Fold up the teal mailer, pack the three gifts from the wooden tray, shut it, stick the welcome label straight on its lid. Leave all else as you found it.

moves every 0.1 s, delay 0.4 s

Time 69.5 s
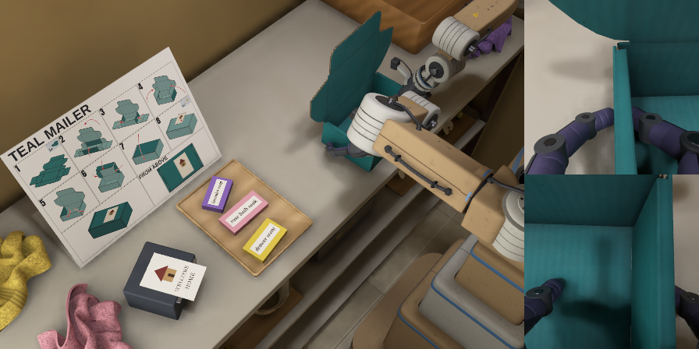C555 R584785504467590528566501575089t500448646i500553647e644696514 L544784472442566547564501577005t500519644i500497645e553700416

R506497505 L502503501500497504500t500502500i500498500
R508491507 L502499501498497501500t500504500i500496500
R510476508501500499500 L505482497495498496500t500511501i500482501
R510457509499500501500 L511456491493500490500t500526501i500469501e491457493
R510445510496503502500 L510442482493501487500t500533501i500461501e488436484
R508442509493509502500e518460509 L500444472494499489500t500531500i500463500e486437472
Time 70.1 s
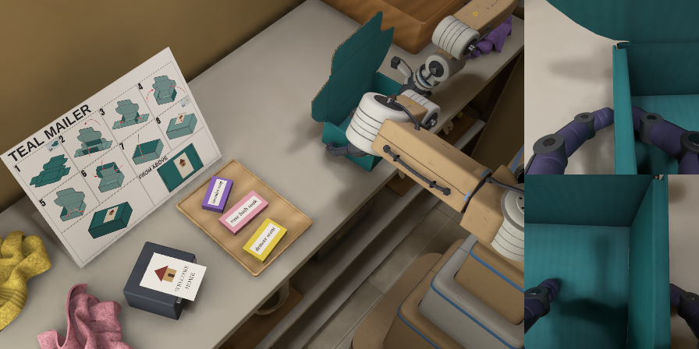C555 R585785506468591528566499575091t500445646i500553647e645695514 L545784472443568546564501577008t500520644i500496645e553700416

R506446510489518502500e517459504 L484458463495499492500t500515500i500475500
R505452513483527502500e518465503 L468477454t500502500
R505459514479532502500e520472504 L456493452498500499500t500496500
R506464514478533503500e520480505 L451499456498499500500t500497500e471510439
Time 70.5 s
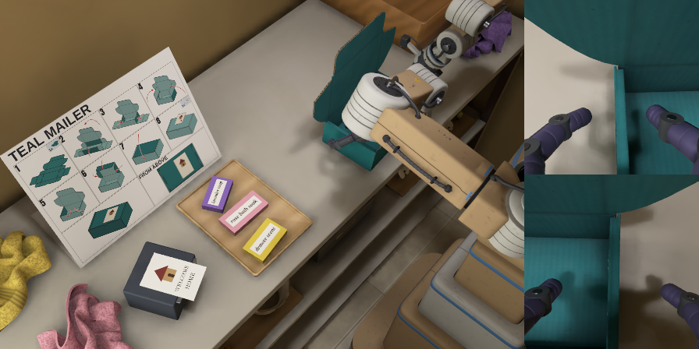C555 R589769510467591527567502574090t500447646i500553647e651684519 L548770469453579540564499577061t500546646i500468647e549683412

R507466515478533503500 L446502465499494501500
R507468515479533503500e517493506 L442507478500489501500
R504471516479532502500e511492502 L439509488500485500500
R500476518478532500500e502495499 L437509492500484500500
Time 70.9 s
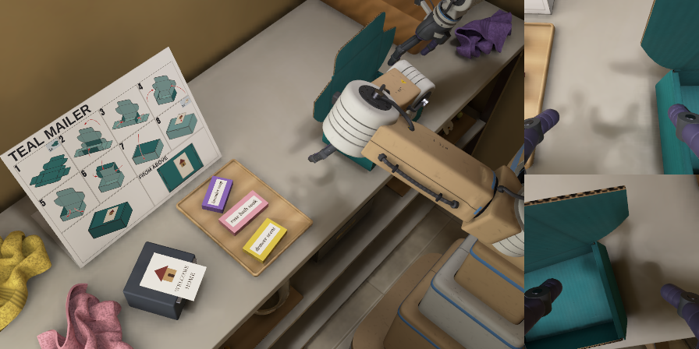C555 R591749515472594517588519544090t500447646i500553647e660669521 L536759451459584536564499577098t500559646i500444647e537671391

R492485520478533497500e486497491 L436510493500484501500
R484498521478532494500e463500479 L437510493500484501500
R481503519481526493500e452508471 L446508494500486501500
R484502515487519495500e455515472 L461505495501489501500
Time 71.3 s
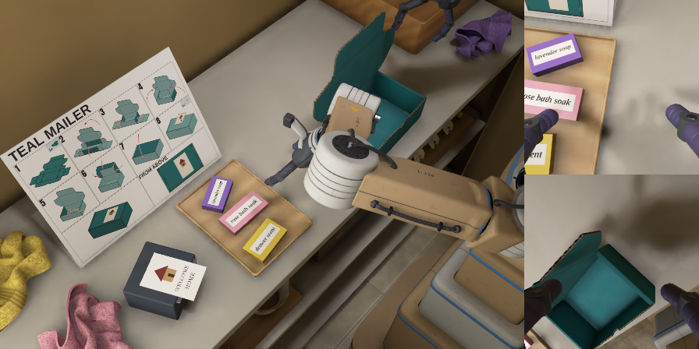C555 R593735522471596500595529489090t500447646i500553647e668664524 L510762440454584528552499586098t500558646i500443647e530677374

R490500508493511498500e469515480 L479502497501494501500
R498499502498504500500 L494498500
hold
L503498501500499501500
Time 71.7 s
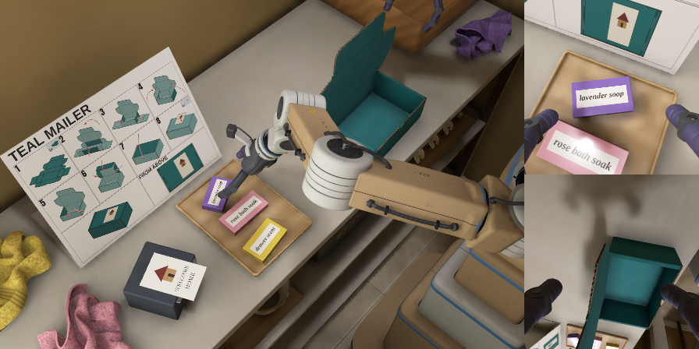C555 R587733530475595481580509440090t500447646i500553647e656664516 L482767437449585516531500595098t500558646i500443647e530683378

hold
R502500499
hold
hold
